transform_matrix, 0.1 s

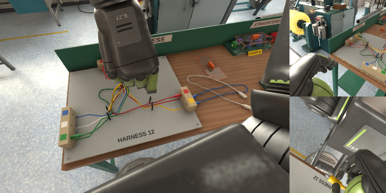R 254 -94 280, 20 -15 -97, -97 10 -21, 1, tips 19 34 108, 18 56 109, 6 45 62, -10 43 56, -22 42 51. L 395 457 257, -34 -51 -79, -77 64 -8, 96, tips 15 12 123, 21 -106 124, 4 -106 125, -13 -107 122, -28 -104 102. Base. Head -23 57. Camera 87 -25 487, 51 -21 -84, -39 -92 0
right matrix: -0.128 -0.972 0.196 0.254 -0.983 0.098 -0.152 -0.094 0.129 -0.212 -0.969 0.280; gripper: 0.001; thumb: 0.019 0.034 0.108; index: 0.018 0.056 0.109; middle: 0.006 0.045 0.062; ring: -0.010 0.043 0.056; little: -0.022 0.042 0.051
left matrix: -0.546 -0.767 -0.338 0.395 -0.582 0.637 -0.506 0.457 0.603 -0.080 -0.794 0.257; gripper: 0.096; thumb: 0.015 0.012 0.123; index: 0.021 -0.106 0.124; middle: 0.004 -0.106 0.125; ring: -0.013 -0.107 0.122; little: -0.028 -0.104 0.102
base: 0.000 0.000 0.000
head: -0.398 0.989

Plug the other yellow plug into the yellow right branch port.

right matrix: -0.125 -0.973 0.194 0.249 -0.984 0.096 -0.152 -0.099 0.129 -0.210 -0.969 0.279; gripper: 0.000; thumb: 0.021 0.059 0.088; index: 0.024 0.034 0.091; ring: -0.011 0.042 0.056; little: -0.021 0.041 0.052
left matrix: -0.546 -0.767 -0.337 0.395 -0.582 0.637 -0.505 0.457 0.602 -0.079 -0.794 0.257
head: -0.397 0.988
